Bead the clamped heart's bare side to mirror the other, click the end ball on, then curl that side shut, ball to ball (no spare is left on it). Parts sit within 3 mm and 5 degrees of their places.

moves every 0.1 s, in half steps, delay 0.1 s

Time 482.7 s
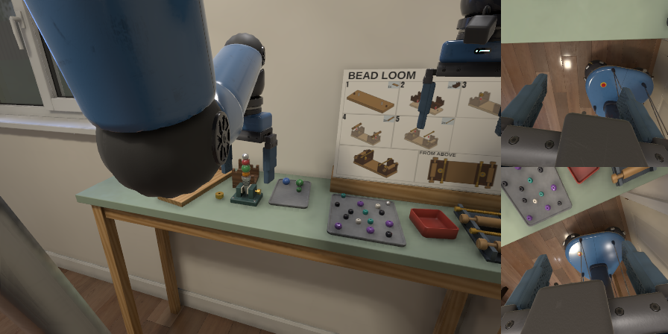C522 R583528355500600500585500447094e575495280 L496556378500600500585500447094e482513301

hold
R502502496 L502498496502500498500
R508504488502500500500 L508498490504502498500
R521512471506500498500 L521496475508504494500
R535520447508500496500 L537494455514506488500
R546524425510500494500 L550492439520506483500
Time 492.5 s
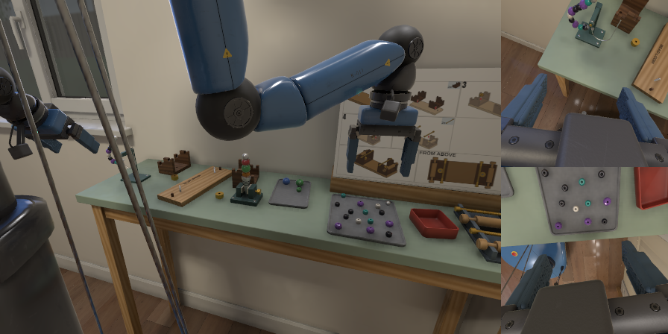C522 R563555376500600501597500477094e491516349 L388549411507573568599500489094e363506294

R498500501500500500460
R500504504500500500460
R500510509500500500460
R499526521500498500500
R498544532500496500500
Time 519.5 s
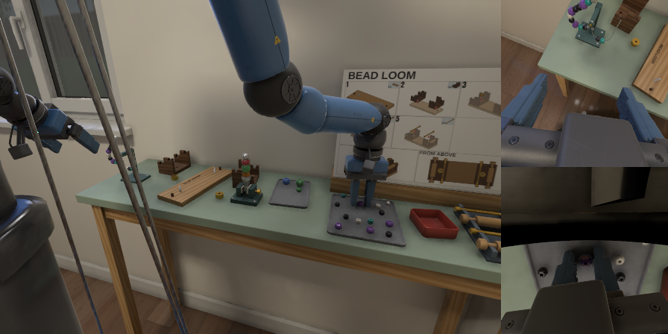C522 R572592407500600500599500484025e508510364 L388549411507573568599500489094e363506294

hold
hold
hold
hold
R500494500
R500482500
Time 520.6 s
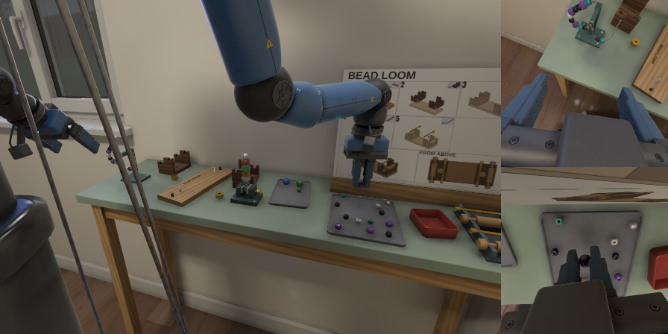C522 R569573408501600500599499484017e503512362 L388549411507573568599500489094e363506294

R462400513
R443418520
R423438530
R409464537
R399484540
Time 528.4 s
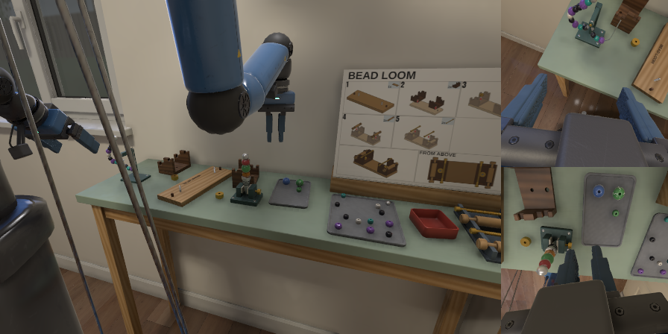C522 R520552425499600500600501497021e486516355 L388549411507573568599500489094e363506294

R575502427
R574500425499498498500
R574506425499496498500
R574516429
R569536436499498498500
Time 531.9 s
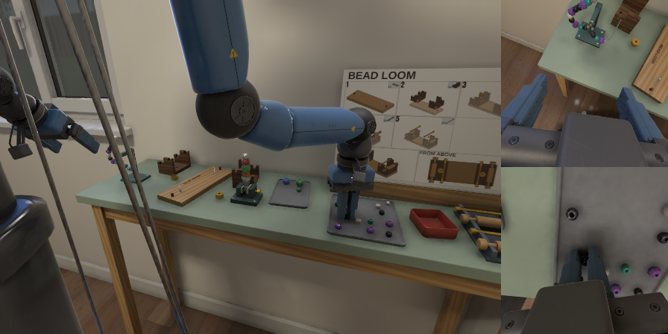C522 R557592392500600500600500500012e490516351 L388549411507573568599500489094e363506294

R496462502
R494440501
R488418504
R483404506
R479400511
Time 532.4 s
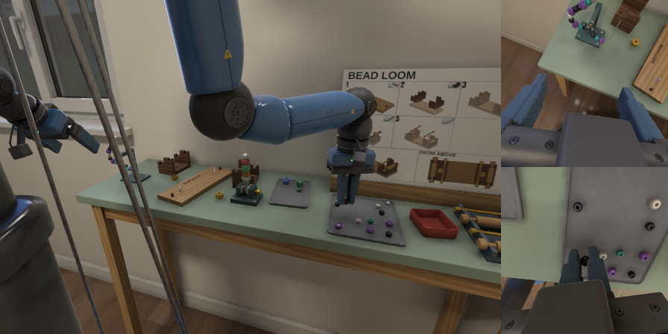C522 R555576393501600500600499500012e487516350 L388549411507573568599500489094e363506294

R471402517
R456416533
R440434550
R430460562501502502500
R424482572
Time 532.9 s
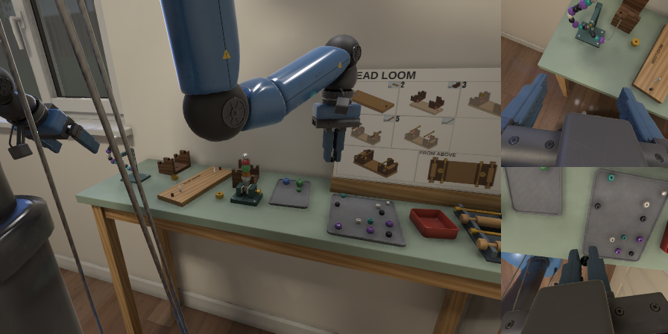C522 R543554402501600500600499500012e485516350 L388549411507573568599500489094e363506294

R421494575501502502500
R421498573
R419500570501504502500
R415498567
R410498561501502502500
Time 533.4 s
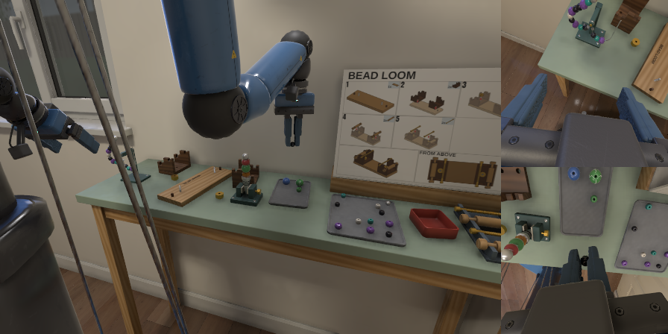C522 R521552421501600500600499497012e485516354 L388549411507573568599500489094e363506294

R404500553
R402502545501502502500
R399500540
R397500536
R395502532500502500500
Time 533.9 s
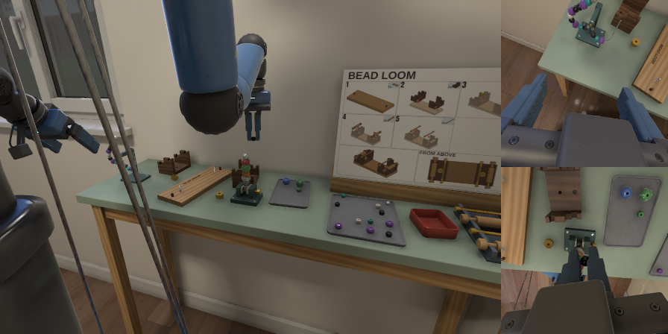C522 R495552434501600500600499496012e482515359 L388549411507573568599500489094e363506294

R394502529501504502500
R394500524499504503500
R394500522
R394502520501504502500
R393502518
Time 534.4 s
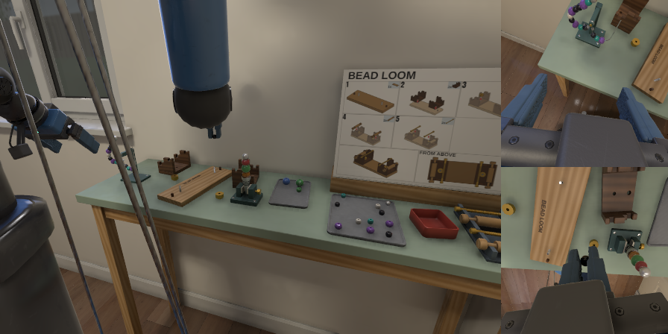C522 R466552441500600500600499493012e477514366 L388549411507573568599500489094e363506294

R392500516501504502500
R391500515
R393500514500502500500
R392500512500504500500
R394500511
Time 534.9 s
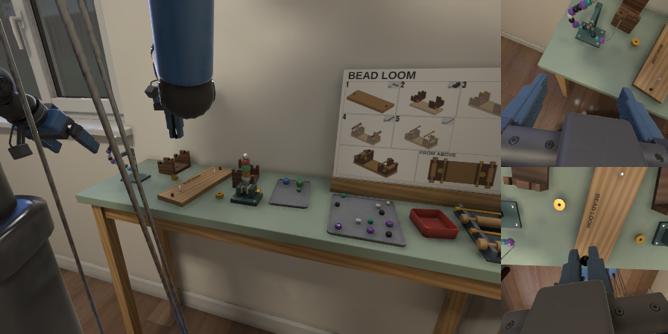C522 R436552445501600500599499490012e466510375 L388549411507573568599500489094e363506294

R395502510501502502500
R399500508501502502500
R413500506499502503500
R433500505
R459500503501502502500
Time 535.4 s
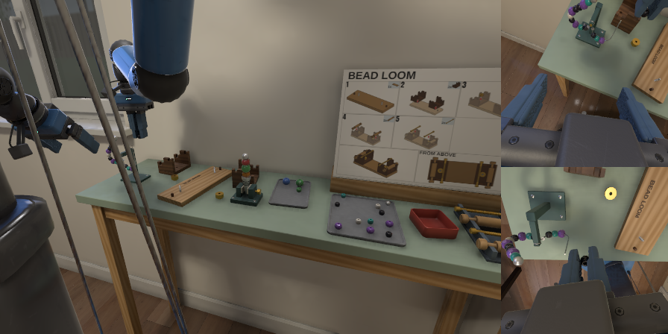C522 R410553448500600500599500487012e454504383 L388549411507573568599500489094e363506294

R480498501
R496500500500500500500
hold
hold
hold
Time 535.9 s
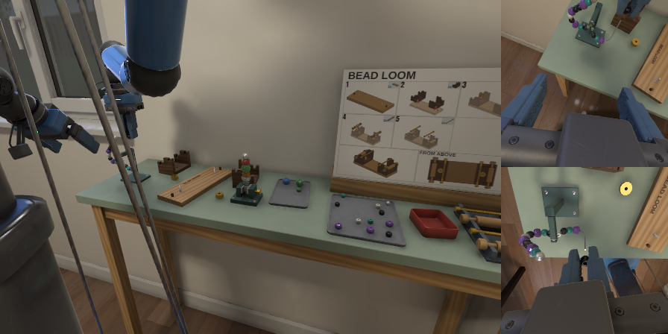C522 R406553448500600500599500487012e453503384 L388549411507573568599500489094e363506294

R500510500
R500520500
R502520499
R502516499
R500516500
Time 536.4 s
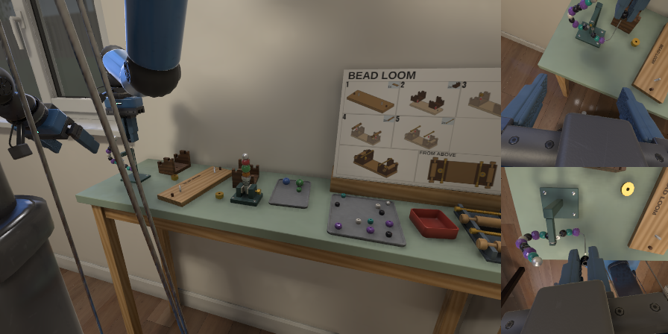C522 R406556448500600500599500487012e453503384 L388549411507573568599500489094e363506294

R500516500
R500516500
R500516500
R502512499
hold
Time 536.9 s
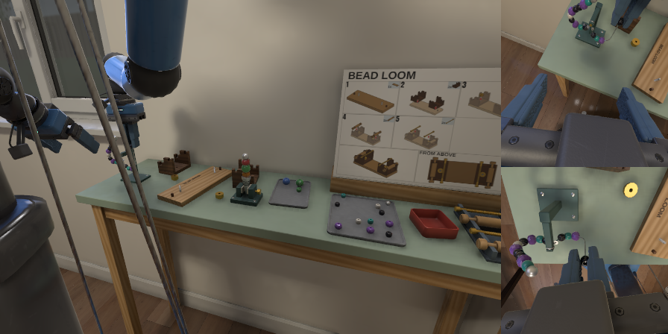C522 R406561448500600500599500487012e453503383 L388549411507573568599500489094e363506294

R500498500
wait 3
R500500500500500500510
R500500500500500500508
hold
hold
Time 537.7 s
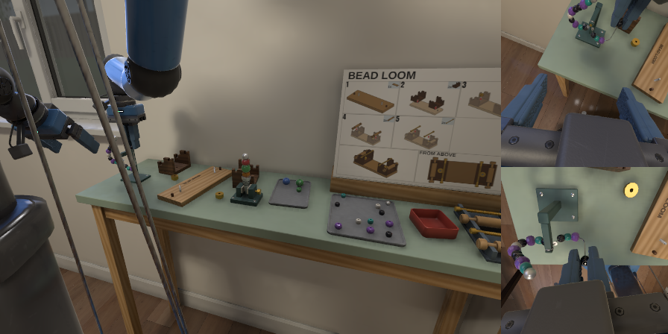C522 R406561448500600500599500487012e453503384 L388549411507573568599500489094e363506294

hold
hold
R500496500
R500488500
R508474498
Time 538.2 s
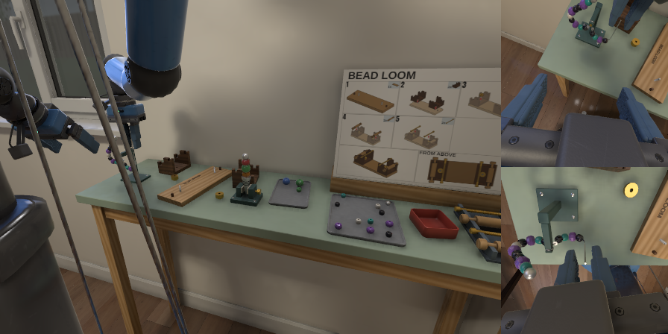C522 R406560448500600500599500487020e453503384 L388549411507573568599500489094e363506294

R522456495
R548458494
R580480489
R600496485
R606500485
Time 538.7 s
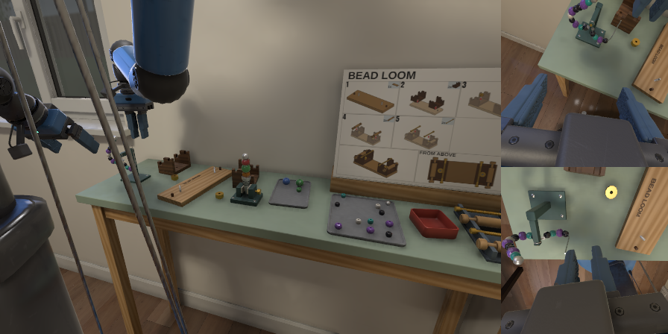C522 R419553446500600500599500487020e462508378 L388549411507573568599500489094e363506294

R606500485
R606500485
R605498485499502498500
R605500485
R605500485
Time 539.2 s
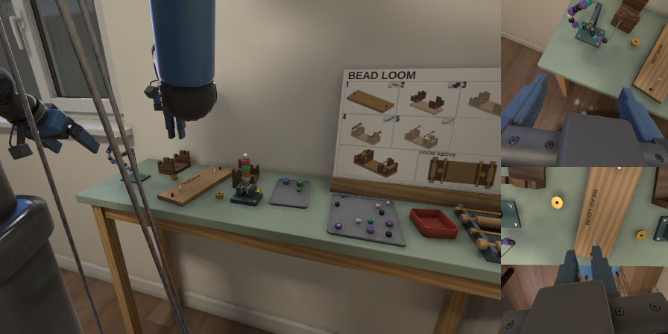C522 R449552442499600500599501486020e474513368 L388549411507573568599500489094e363506294

R606500485
R606500483
R605500481
R604498479
R604498479
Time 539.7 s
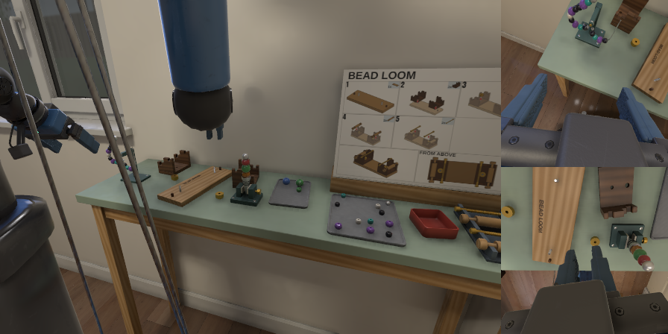C522 R481552437499600500599501486020e481515360 L388549411507573568599500489094e363506294

R605500477500502500500
R605500477
R604502475
R603502473
R604500470
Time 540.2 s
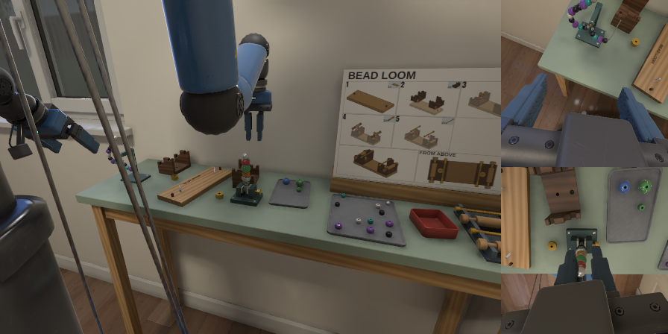C522 R509552430499600500599501485020e485516357 L388549411507573568599500489094e363506293

R603500468
R602502467
R602502467501502497500
R602500467
R601500465
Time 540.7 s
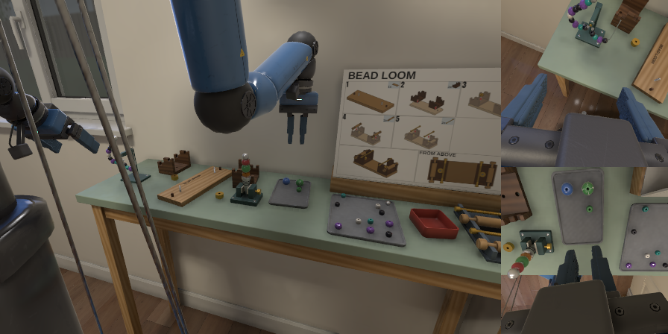C522 R535552421499600501599501484020e491515359 L388549411507573568599500489094e363506293

R603502464
R602502462
R600506463
R599514466
R594532469499502498500
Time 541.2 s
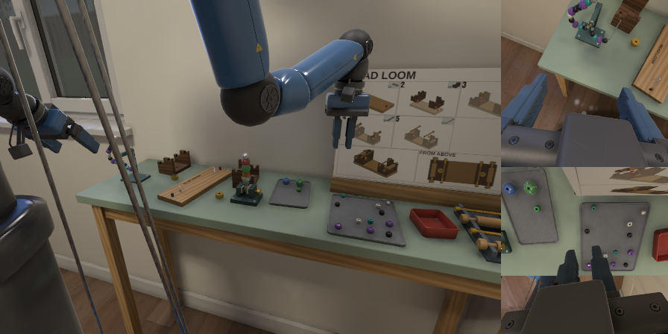C522 R565554410499600501599501484020e503512362 L388549411507573568599500489094e363506293

R580556473
R562578480
R543592487
R530592492
R519580497
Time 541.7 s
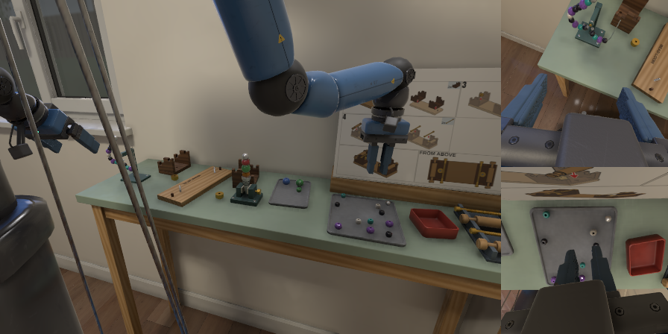C522 R580573404499600500599501484020e512509364 L388549411507573568599500489094e363506293

R511558499
R504534500
R503514501
hold
hold
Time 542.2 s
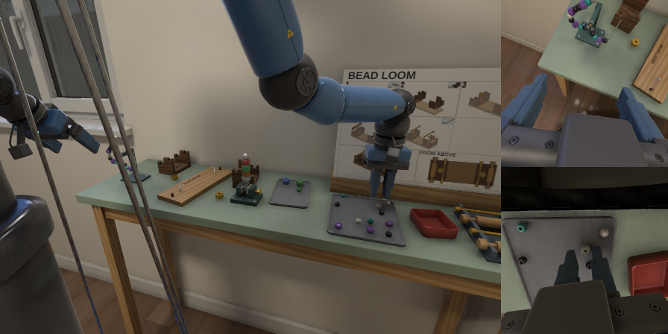C522 R582584404500600500599500484020e515508365 L388549411507573568599500489094e363506294

hold
R500512500
R499524498
R499526498
R499524498
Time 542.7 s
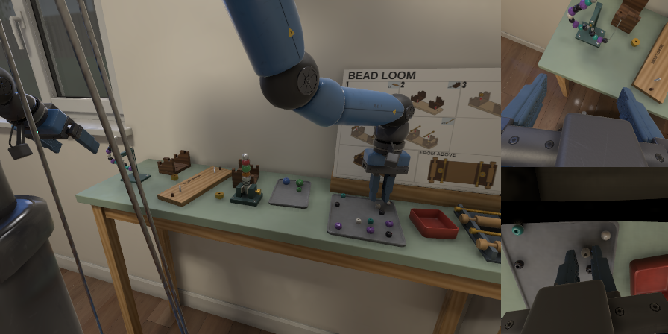C522 R582588404500600500599500484020e515507365 L388549411507573568599500489094e363506294

R500522500
R500518500
hold
R500502500
R500500500500500500479
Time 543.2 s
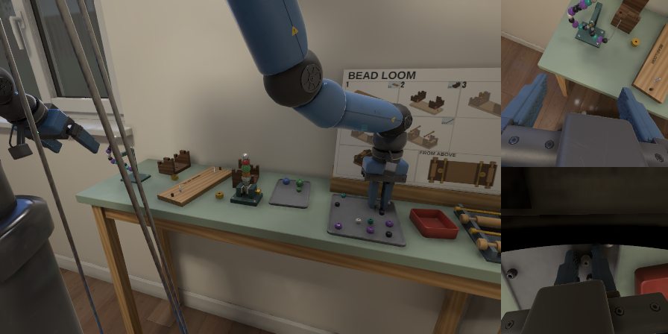C522 R582592404500600500599500484020e517506366 L388549411507573568599500489094e363506294

hold
hold
hold
hold
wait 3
R500494500
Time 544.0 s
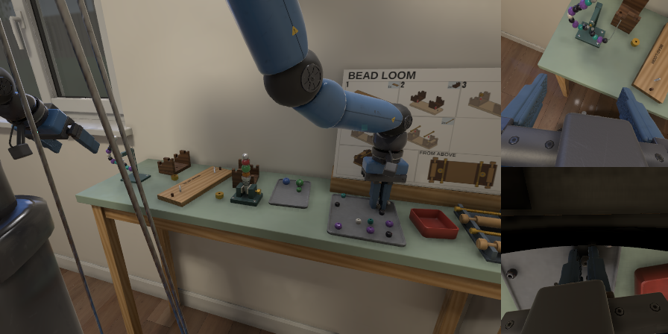C522 R582592404500600500599500484012e517506366 L388549411507573568599500489094e363506294

R500482500
R496460502
R492438502
R487416502
R482402505
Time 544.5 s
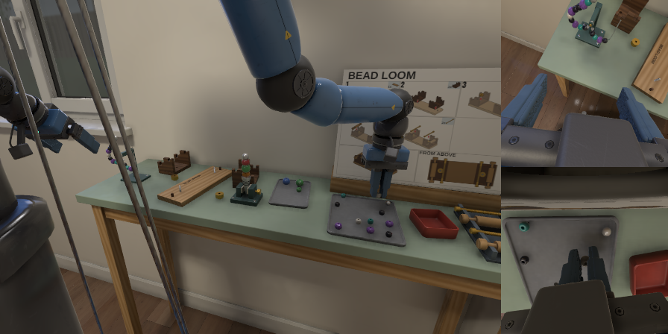C522 R580576404500600501599500483012e512509364 L388549411507573568599500489094e363506294

R472398507
R463400512
R445418519
R425438529
R408462535
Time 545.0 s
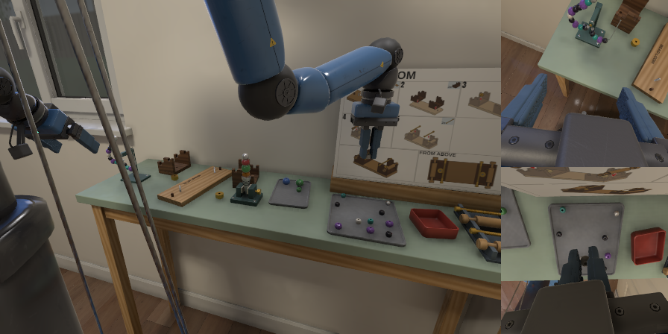C522 R565554410500600500599500483012e504512362 L388549411507573568599500489094e363506294

R400482537498498501500
R396494539
R399498540
R399500540
R398500538
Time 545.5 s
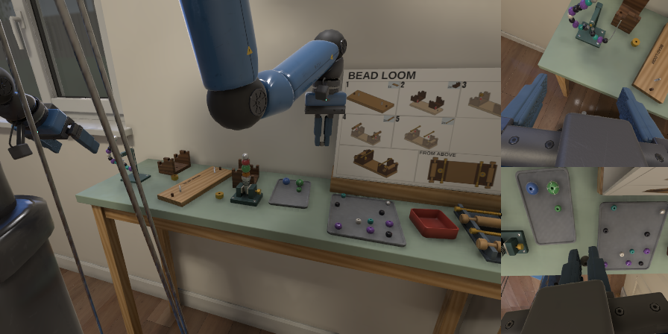C522 R537552420501600499599499484012e491515359 L388549411507573568599500489094e363506294

R395500537
R395500537
R395502532
R395500531501498502500
R394500529
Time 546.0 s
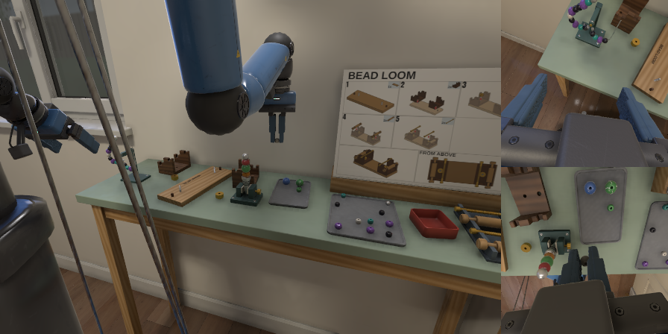C522 R511552429501600500599499485012e485516356 L388549411507573568599500489094e363506294

R393500527
R394502524
R394502524
R392500525
R391500523
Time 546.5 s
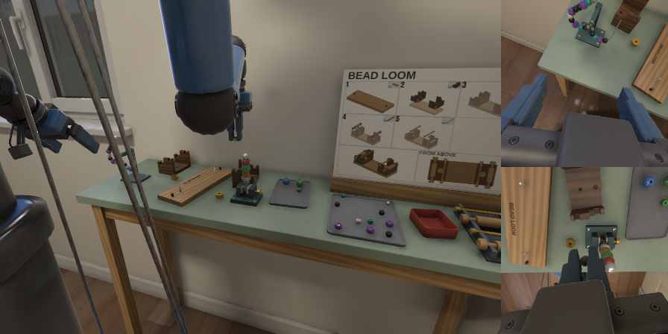C522 R481552435501600500599499485012e481515359 L388549411507573568599500489094e363506294

R393502523
R393502523
R390500522501498502500
R389500520
R391502519
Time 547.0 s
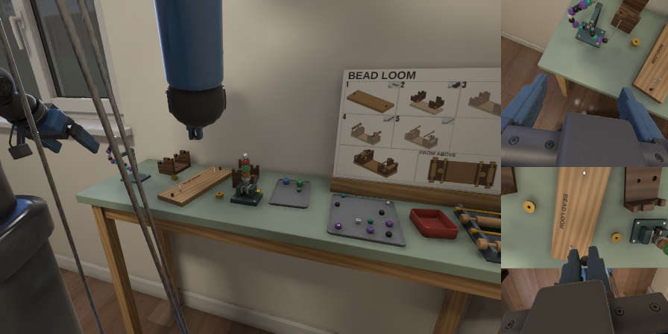C522 R452553441501600500599499486012e474514367 L388549411507573568599500489094e363506294

R391502519
R391500519
R391500519
R392500516
R396500516500498500500
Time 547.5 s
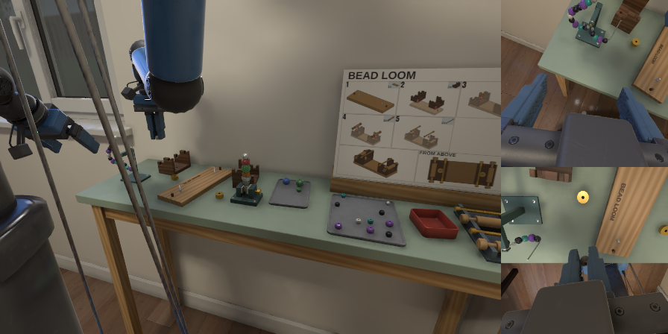C522 R422553446501600500599499486012e462508378 L388549411507573568599500489094e363506294

R412500513
R431500510
R456500506
R479498504
R494500501
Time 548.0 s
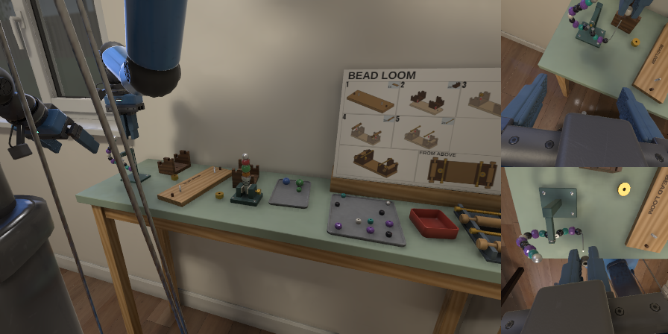C522 R406553448501600500599499487012e452503384 L388549411507573568599500489094e363506294

hold
hold
hold
R500510500
R503522501
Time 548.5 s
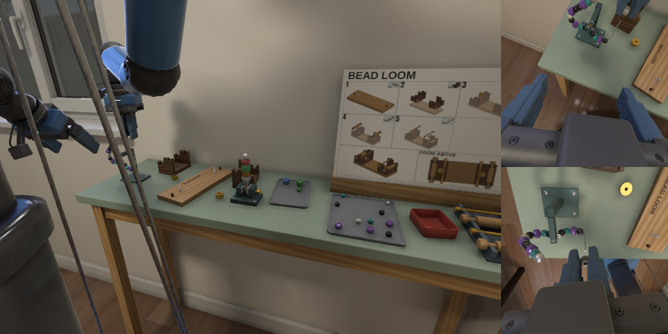C522 R405554448501600500599499487012e452503384 L388549411507573568599500489094e363506294

R503524501
R502522499
R500522500
R500520500
R499512498
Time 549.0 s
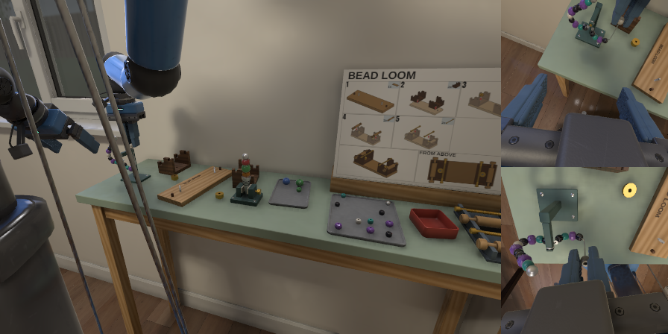C522 R406561448501600500599499487012e453503384 L388549411507573568599500489094e363506294

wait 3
R502500499500500500512
hold
hold
R500498500
hold
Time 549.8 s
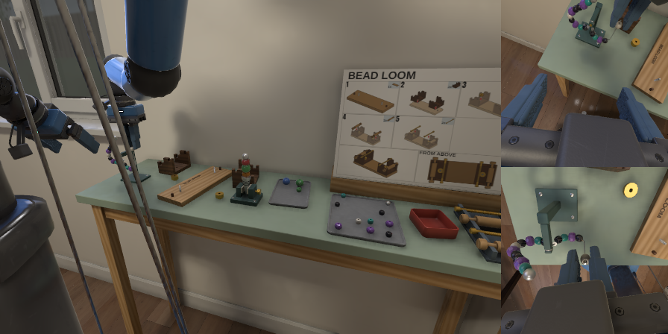C522 R406561448501600500599499487024e453503384 L388549411507573568599500489094e363506294

hold
R500496500
R500488500
R507474501
R522456500
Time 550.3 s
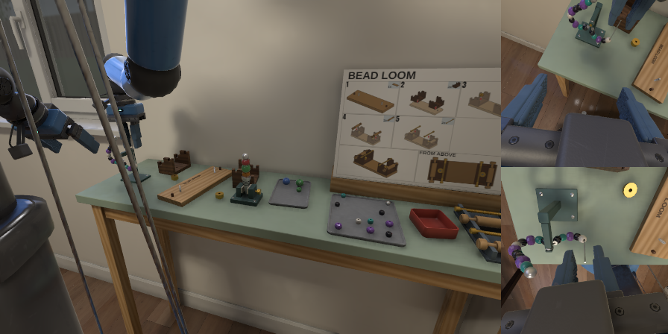C522 R406559448501600500599499487024e453503384 L388549411507573568599500489094e363506294

R551458499
R582478499
R604496497
R608500497
R609500499500502500500
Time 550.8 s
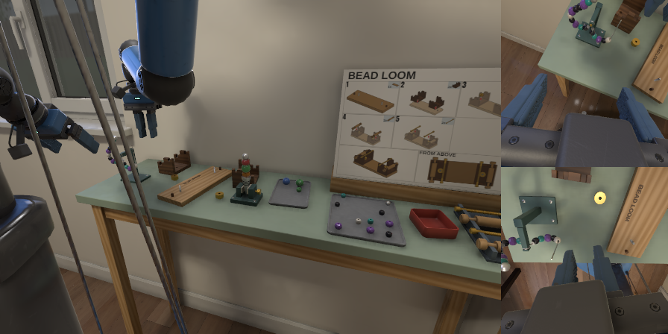C522 R426553448500600500599500487024e464509378 L388549411507573568599500489094e363506294

R609500499
R606500498
R606498498
R607498495
R608500493
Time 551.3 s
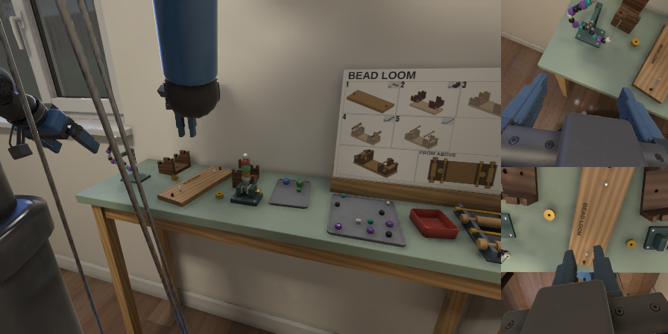C522 R456552447500600500599500486024e475512371 L388549411507573568599500489094e363506293

R606500489
R606500483
R605500477
R602498471500502500500
R601498465
